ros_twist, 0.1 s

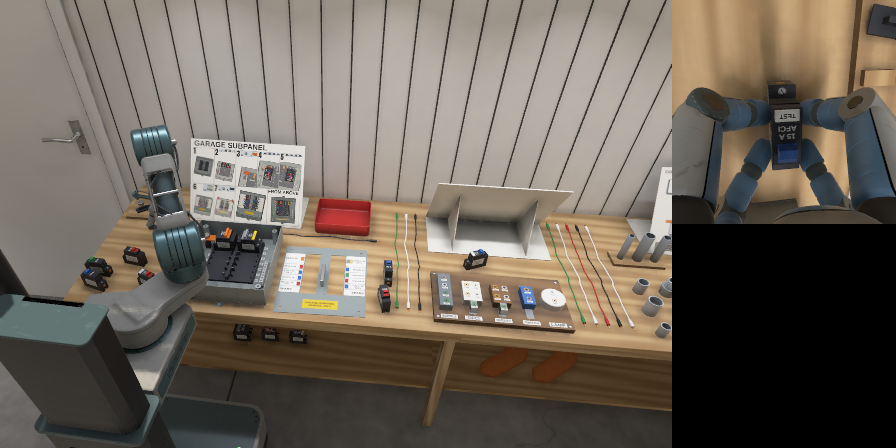R 555 154 846, 12 17 -98, 73 -69 -3, 34, tips 0 -26 156, 27 0 156, 0 27 156, -27 0 156. Base. Camera -621 -589 1939, 76 9 -65, 13 -99 1

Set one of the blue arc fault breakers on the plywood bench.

twist: {linear: {x: 0.000, y: 0.000, z: 0.000}, angular: {x: 0.00, y: 0.00, z: 0.00}}
gripper: {position: 0.035}
thumb: {thumb_x: 0.000, thumb_y: -0.048, thumb_z: 0.012}
index: {index_x: 0.063, index_y: 0.000, index_z: 0.021}
middle: {middle_x: 0.000, middle_y: 0.062, middle_z: 0.021}
ring: {ring_x: -0.062, ring_y: 0.000, ring_z: 0.021}
cmd_vel: {linear: {x: 0.000, y: 0.000}, angular: {z: 0.00}}
